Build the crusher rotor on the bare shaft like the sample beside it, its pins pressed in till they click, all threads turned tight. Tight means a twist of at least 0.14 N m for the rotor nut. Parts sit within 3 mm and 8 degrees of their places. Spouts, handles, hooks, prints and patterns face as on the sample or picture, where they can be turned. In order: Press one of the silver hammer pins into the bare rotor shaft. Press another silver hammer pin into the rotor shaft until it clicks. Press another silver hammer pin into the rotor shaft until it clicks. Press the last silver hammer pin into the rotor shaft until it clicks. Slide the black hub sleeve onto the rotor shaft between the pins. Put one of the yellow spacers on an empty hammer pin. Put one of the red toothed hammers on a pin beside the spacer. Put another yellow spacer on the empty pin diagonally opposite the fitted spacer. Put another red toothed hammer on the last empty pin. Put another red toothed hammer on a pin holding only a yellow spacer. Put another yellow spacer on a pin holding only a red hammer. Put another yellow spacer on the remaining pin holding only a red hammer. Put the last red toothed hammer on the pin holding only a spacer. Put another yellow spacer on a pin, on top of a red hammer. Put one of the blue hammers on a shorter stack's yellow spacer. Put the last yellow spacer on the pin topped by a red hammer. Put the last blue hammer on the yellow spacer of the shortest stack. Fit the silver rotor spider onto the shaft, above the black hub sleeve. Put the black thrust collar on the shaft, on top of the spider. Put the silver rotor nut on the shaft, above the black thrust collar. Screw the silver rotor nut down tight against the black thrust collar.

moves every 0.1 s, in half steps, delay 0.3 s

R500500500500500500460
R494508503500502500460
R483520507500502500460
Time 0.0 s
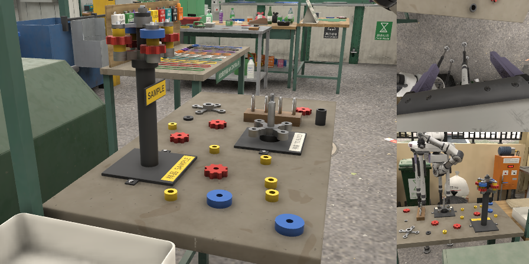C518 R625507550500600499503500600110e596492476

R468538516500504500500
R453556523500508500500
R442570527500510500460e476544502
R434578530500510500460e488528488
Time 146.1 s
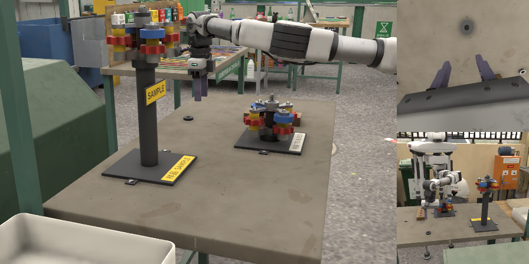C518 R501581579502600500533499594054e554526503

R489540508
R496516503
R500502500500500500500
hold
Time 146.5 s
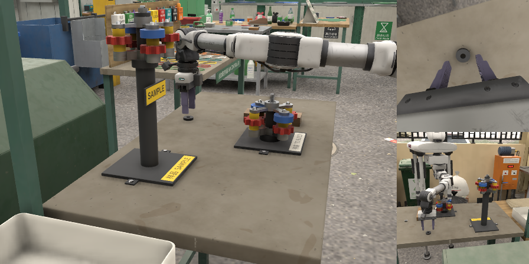C518 R493594587501600500533500594054e555534521

hold
R500506500
R500514500
R500520500
R500520500500500500471
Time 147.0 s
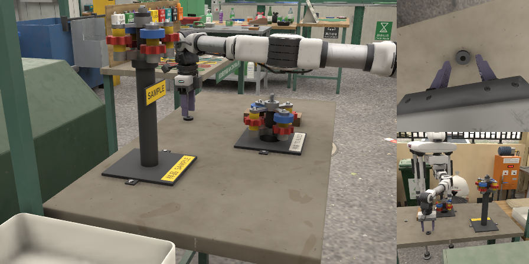C518 R493595587501600500533500594054e555535522

R500516500
R500510500
hold
hold
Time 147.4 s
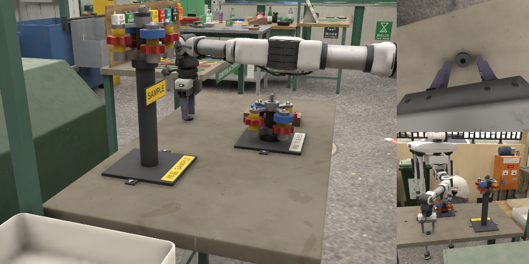C518 R493598587502600500533500594054e555537522

R500500500500500500490
hold
hold
hold
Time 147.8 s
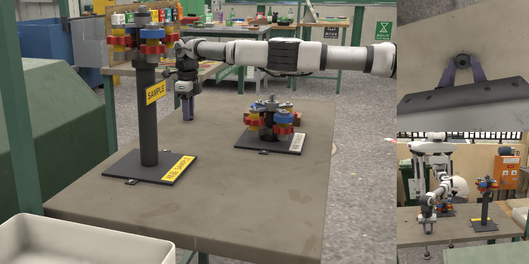C518 R493599587501600500533500594031e555537522

R502484498
R505466495
R521448480
R540438464
R555438447
R566444439
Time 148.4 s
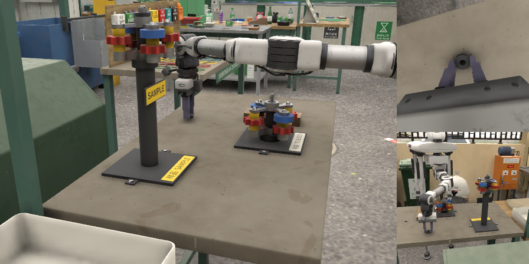C518 R493596587501600500533500594031e555536521

R572452436
R573454434
R575454433
R575456431
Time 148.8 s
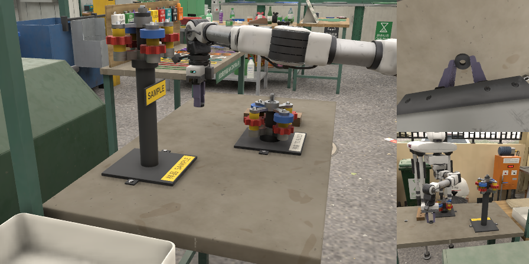C518 R503584577501600500533500594031e554528502

R575456433500500500500
R573456434
R573454434
R573456434
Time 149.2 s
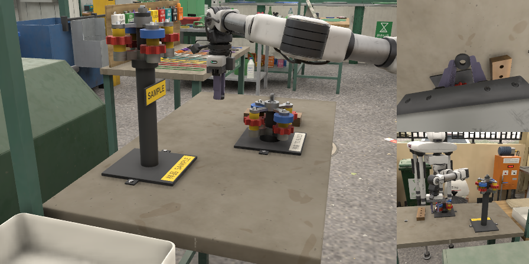C518 R519575563501600500533500594031e558521481

R575456433
R575458433
R571468434e552478431
R564484439
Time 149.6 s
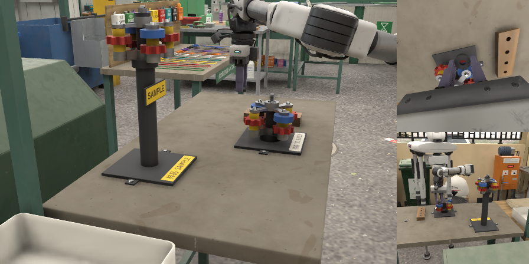C518 R534566549500600500533500594031e565516464

R547506459
R526524477
R509522492
hold
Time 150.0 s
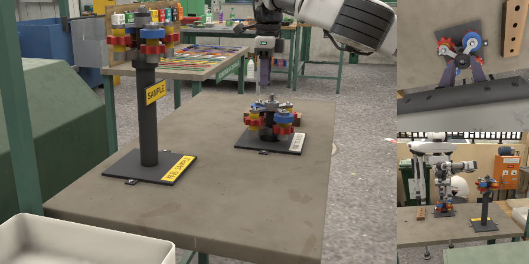C518 R548560536500600500533500594031e576512450

hold
hold
R500508498
R501516496
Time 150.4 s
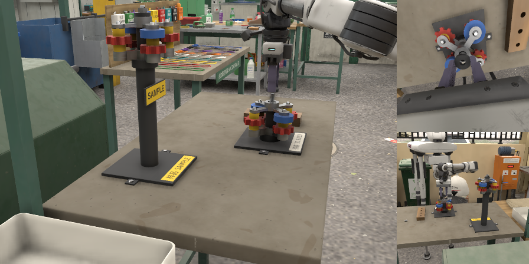C518 R552563533501600500533500594031e578514447

R502520498
R500522500
R498526500
R500524500
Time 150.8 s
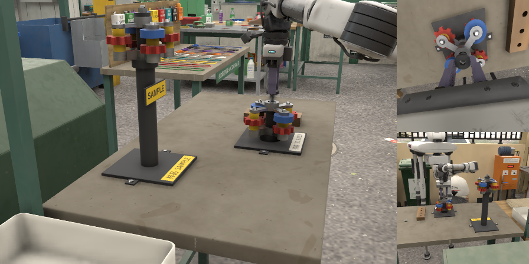C518 R552565533501600500533499594031e578514446

R500518498
hold
hold
R500502500
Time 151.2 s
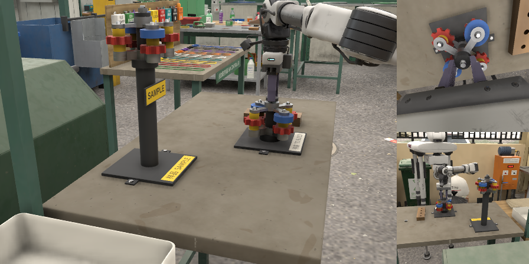C518 R552570533501600500533500594031e577517446

hold
hold
R500500500
hold
hold
hold
R500500500500500500511
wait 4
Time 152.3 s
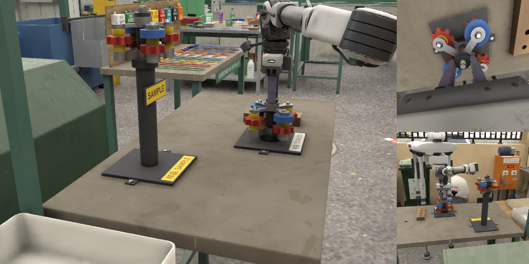C518 R552570533501600500533500594031e577517446

hold
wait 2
R500484500500496500497
R500468502500488500500
R500456512500478500500
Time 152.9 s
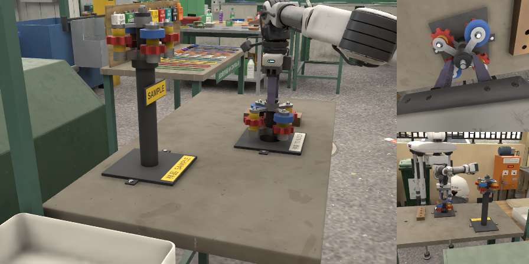C518 R552570533501600500533500594042e577517446

R501454526500468500500
R500468543500464500500
R498488555500462500500
R497506562500462500500
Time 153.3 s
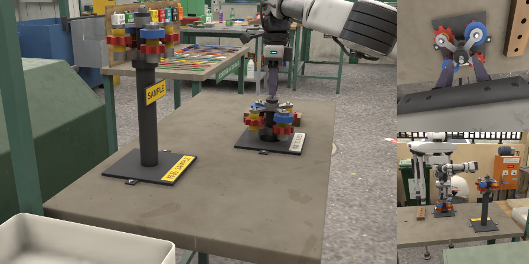C518 R552564534501600500522500597039e578514447

R499516563500462500500
R499520559500462500500e465510551
R499522559500462500500e463522552
R499524559500462500500e467516553
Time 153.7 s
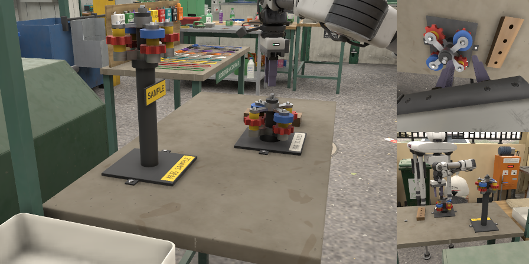C518 R552562546501600500495500600039e573508456

R499524559500462500500e475500553
R499522559500462500500
R499522559500462500500
R497522560500462502500
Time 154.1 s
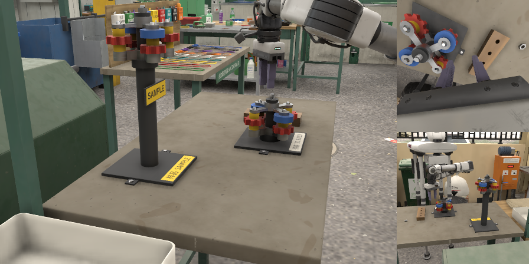C518 R551566558501600499468501595039e566510467

R498522557500462502500
R498522557502462500500
R499524559502462500500
R499524559500464500500
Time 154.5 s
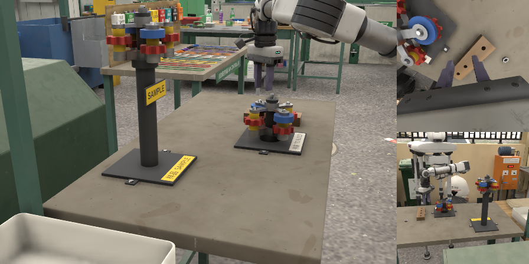C518 R551571570501600499443501582039e562509479

R499522559500464500500
R499522559500462500500
R498524557500462502500
R498522557500462502500
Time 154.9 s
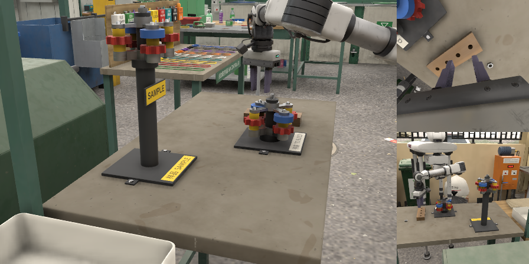C518 R551576583502600499423502564039e559509491

R498522557500462500500
R499526559500462500500
R498528557500462500500
R500532553500462500500
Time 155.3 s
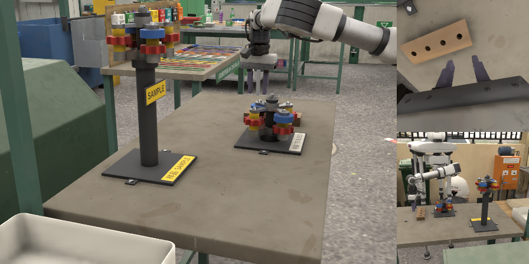C518 R551581595501600499408501540039e558511504

R499536549502464502500
R499542539500466502500
R498544525500468500500
R500530512500480500500
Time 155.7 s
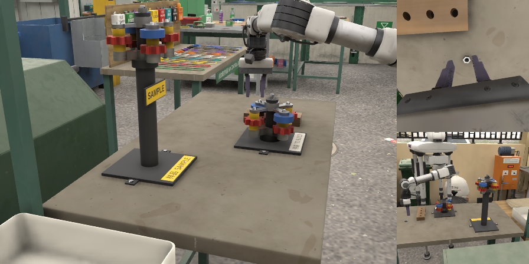C518 R550587606502600499401502513039e557514516

hold
hold
hold
hold
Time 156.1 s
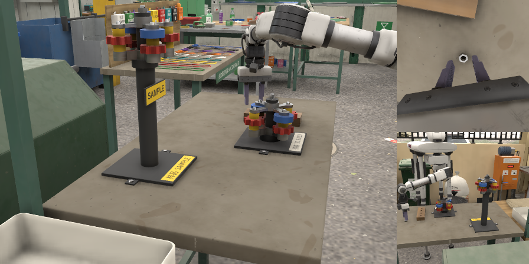C518 R550594611501600499400501495039e558518522

hold
R500508498
R500516498
R500522498
R500522500500500500471
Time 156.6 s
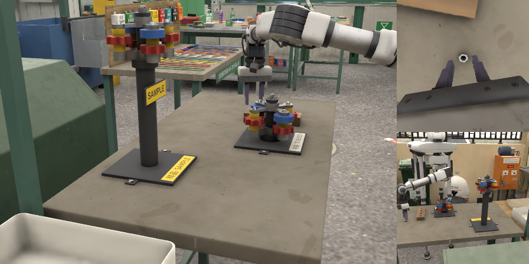C518 R550594611501600500400501495039e558518522

R500518500
R500512500
hold
hold
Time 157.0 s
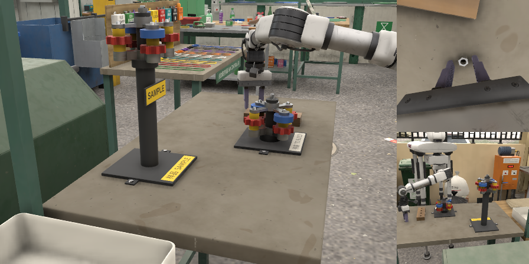C518 R550599611501600499400501495038e557520523

hold
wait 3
R500486498500492500500
R499470494500484500500
R499458484500474500500
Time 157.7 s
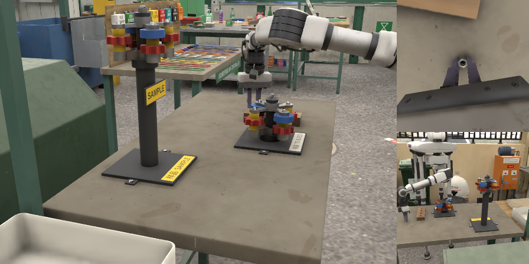C518 R550600611501600500400501495018e557521523

R501458471500466500500
R501460463500462500500
R503464459500462498500
R502470455500462498500
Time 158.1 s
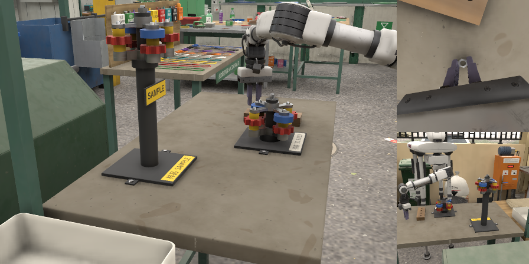C518 R550593608501600500402501481018e557517521

R502474453500462500500e503476453
R501476451498462500500e499494449
R501476451498464500500e496506448
R499478451500464500500e496510446
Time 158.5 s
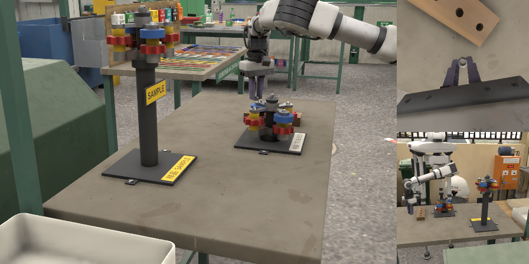C518 R551586600502600500411502455018e558510512

R501478451500462500500e500502447
R501478451500462498500e503502449
R501478449498462498500e503506451
R501478451498462500500e507498450
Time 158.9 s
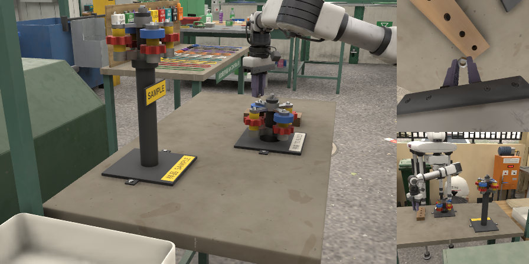C518 R551581589501600500426501433018e558510501

R501476451500462500500e511490451
R501476451500464500500e511494451
R501478449500464500500e509506452
R501478449498462500500e512502453
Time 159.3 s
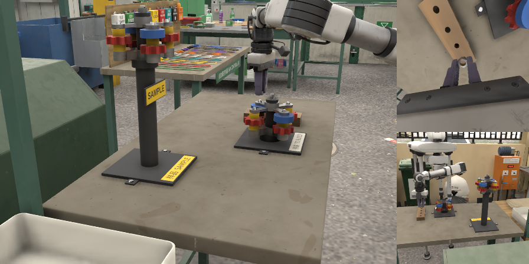C518 R551577579501600500448500415018e559510490

R501478451498462498500
R501478451500462498500e516496456
R501478451500462500500e514510453
R501478451500462500500e518506452
